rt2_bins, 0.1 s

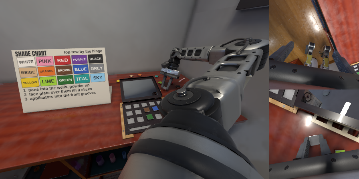R 157 -617 26, 7 31 -95, 97 -22 0, 27. L 442 146 253, 0 0 -100, 0 -100 0, 110. Base. Head -60 34. Camera 84 -77 351, 41 -72 -57, -87 -50 0

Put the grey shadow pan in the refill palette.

0 122 135 135 128 128 140 254 128 128 128 128 128 128 0 128 128 128 128 128
